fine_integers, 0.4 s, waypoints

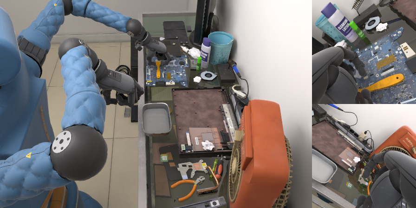R 429 45 238, 0 0 -100, 100 0 0, 20, tips 17 21 108, 26 72 109, 6 44 75, -13 40 67. L 557 510 30, 0 -1 -100, -99 -17 0, 14, tips 18 -25 108, 26 -67 109, 6 -44 74, -13 -40 67. Camera 500 -556 823, 3 71 -70, 100 -4 0
42872,4541,23806,22206,22222,-55,2001,1708,2131,10781,2624,7163,10858,560,4401,7528,-1310,4023,6675,55683,51026,2961,23983,-20193,44,1397,1754,-2526,10803,2583,-6747,10900,560,-4400,7450,-1311,-4025,6657

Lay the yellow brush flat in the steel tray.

42844,4428,23843,22201,22219,-42,2044,1773,2074,10696,2674,7175,10865,560,4403,7540,-1313,4018,6714,55637,51089,-235,24047,-20272,18,1393,1737,-2446,10764,2569,-6764,10907,560,-4398,7438,-1313,-4032,6690
